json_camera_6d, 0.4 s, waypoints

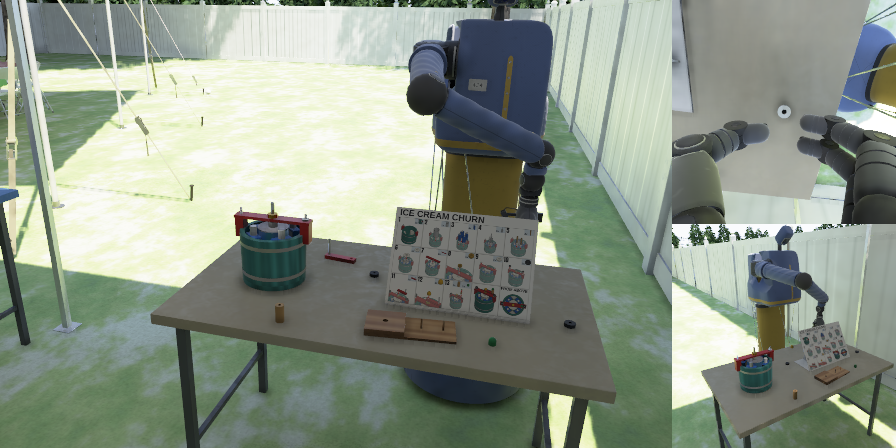R 627 103 1916, -3 94 35, 19 -34 92, 34, tips 0 -29 158, 15 28 160, -15 27 160. Base. Camera 822, 1 -94 -35
{"arm": {"position": [0.627, 0.103, 1.916], "rotation": [-0.981, -0.091, 0.169, 0.190, -0.341, 0.921], "gripper": 0.034, "thumb": [0.000, -0.029, 0.158], "index": [0.015, 0.028, 0.160], "middle": [-0.015, 0.027, 0.160]}, "base": [0.000, 0.000, 0.000]}

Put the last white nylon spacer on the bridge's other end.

{"arm": {"position": [0.622, 0.170, 1.941], "rotation": [-0.983, -0.081, 0.163, 0.181, -0.338, 0.923], "gripper": 0.034, "thumb": [0.000, -0.029, 0.159], "index": [0.015, 0.028, 0.160], "middle": [-0.015, 0.027, 0.160]}, "base": [0.000, 0.000, 0.000]}
